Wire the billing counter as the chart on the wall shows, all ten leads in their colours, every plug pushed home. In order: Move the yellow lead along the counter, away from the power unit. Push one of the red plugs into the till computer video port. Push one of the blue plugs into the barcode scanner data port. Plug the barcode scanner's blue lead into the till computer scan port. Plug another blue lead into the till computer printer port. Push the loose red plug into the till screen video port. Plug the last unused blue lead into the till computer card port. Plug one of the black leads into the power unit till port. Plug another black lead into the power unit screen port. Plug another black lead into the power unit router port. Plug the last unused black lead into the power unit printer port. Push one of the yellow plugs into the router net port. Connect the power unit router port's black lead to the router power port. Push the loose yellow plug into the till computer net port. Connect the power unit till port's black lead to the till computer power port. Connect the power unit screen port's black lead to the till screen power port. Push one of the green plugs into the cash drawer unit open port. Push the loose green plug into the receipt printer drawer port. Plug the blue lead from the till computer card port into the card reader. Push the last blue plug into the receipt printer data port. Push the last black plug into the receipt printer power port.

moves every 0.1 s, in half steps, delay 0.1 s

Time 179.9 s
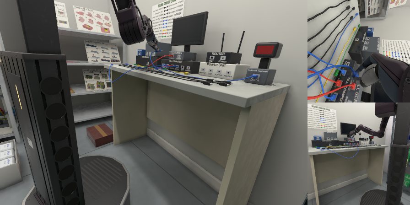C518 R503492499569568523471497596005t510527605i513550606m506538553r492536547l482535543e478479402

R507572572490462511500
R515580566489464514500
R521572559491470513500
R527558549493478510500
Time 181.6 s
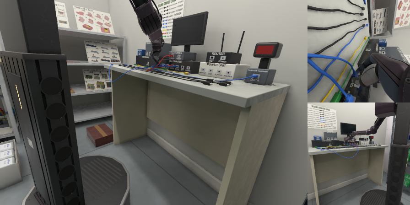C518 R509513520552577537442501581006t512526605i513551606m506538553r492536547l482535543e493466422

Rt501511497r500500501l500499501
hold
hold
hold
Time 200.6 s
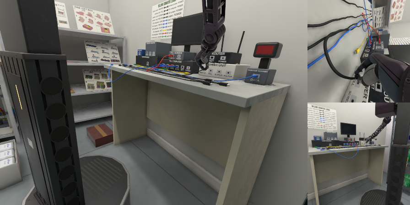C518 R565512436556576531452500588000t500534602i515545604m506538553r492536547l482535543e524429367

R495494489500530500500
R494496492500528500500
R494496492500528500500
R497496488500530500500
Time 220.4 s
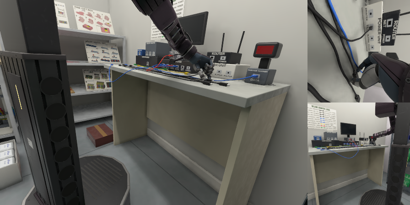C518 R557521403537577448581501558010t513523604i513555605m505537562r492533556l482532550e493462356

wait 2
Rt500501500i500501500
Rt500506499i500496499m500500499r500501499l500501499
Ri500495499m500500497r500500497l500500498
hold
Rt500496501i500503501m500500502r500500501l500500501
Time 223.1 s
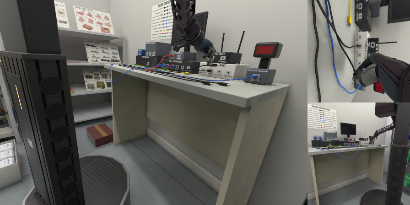C518 R562505410561575474542498591001t513531604i513550605m506538553r491535547l482535543e503443345

R508470518501460497500i503485494r500501500
R510468517501460497500t502515494
R510468517500460496500
R509470515500462496500
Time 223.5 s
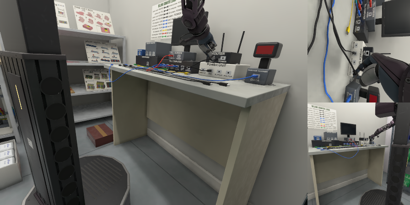C518 R564499414567574492516496599000t513531604i515550605m506538553r492536547l482535542e508432343

R509472515501462497500
R507476514499470498500
R505482511499478498500
R501490506
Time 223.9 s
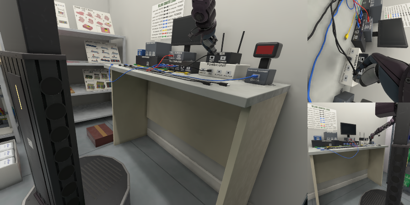C518 R566494417569572507493496600000t513531604i515550605m506538553r492536547l482535542e511424343

hold
hold
R498498501500500500500
B498494502
B494483505
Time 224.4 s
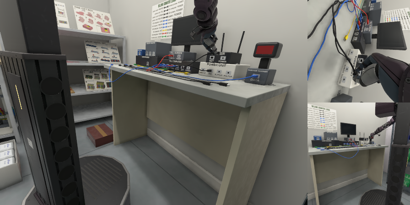C518 R566493418569572510490496599000t513531604i515550605m506538553r492536547l482535542e512423343

B492476507
B493479506
B496489503
Rt503515494
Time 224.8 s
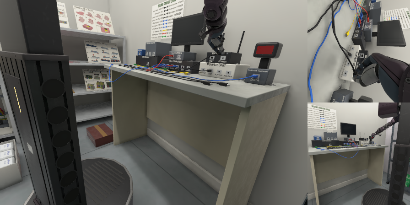C518 R572493412568572511488496599000t513531604i515550605m506538553r492536547l482535542e519423337

hold
hold
hold
hold
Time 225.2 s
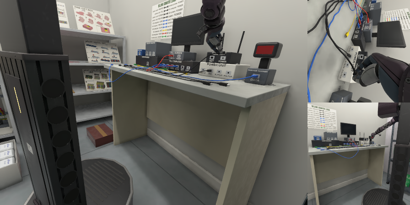C518 R570492414569572511488497599000t514531604i515550605m506538553r492536547l482535542e518423338

hold
hold
hold
hold
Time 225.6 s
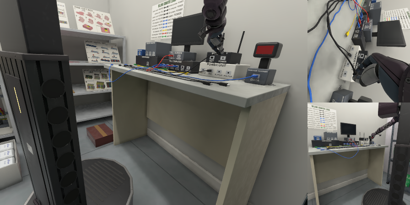C518 R571493413569572511488496599000t514531604i515550605m506538553r492536547l482535542e518423338

hold
hold
hold
Rt503514494i501484493
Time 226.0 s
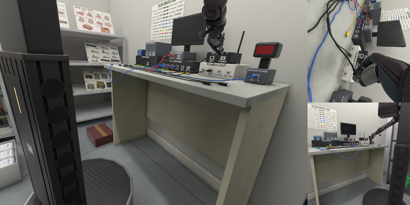C518 R571493413568572511488496599000t514531604i515550605m506538553r492536547l482535542e518423338

R502500508500496500500
R507500519498490501500
R510500531498484501500i502486494
R512500534497482504500
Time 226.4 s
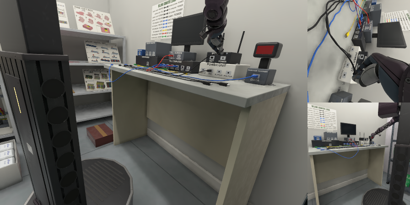C518 R572493416568572514482497598001t515530604i513549604m506538553r492536547l482535542e521422341

R512502534497480504500
R512502534496480502500
R510512531496476502500
R501534526496470502500
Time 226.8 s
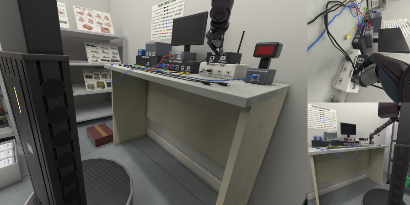C518 R574494422564574521471498596001t515531604i513550604m506538553r492536547l482535542e525421346

R492556521495464504500t500515495i503485494
R484572518494460505500e498570538
R488572517495462504500e494574543
R499564516495472504500
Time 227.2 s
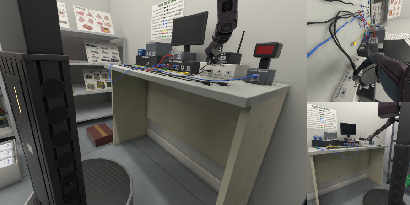C518 R573505426556576533448500586001t515530604i514550605m506538553r492536547l482535542e527428353

R512544521498484501500
R516526519498492501500
R511514515
hold
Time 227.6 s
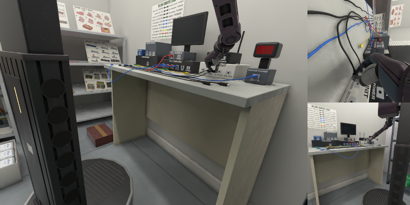C518 R575514430551577538439501579001t514530604i514550605m506538553r492536547l482535542e526440364

R502500504
hold
hold
hold
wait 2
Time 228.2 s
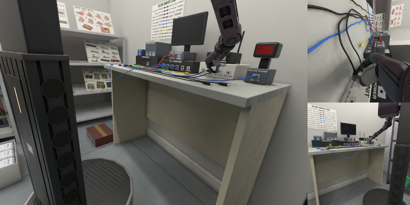C518 R576514431551577538439501580001t514530604i514550605m506538553r492536547l482535542e526440364

hold
R501498502
R504498505499502498500
R508498507
R508498507
R508498507
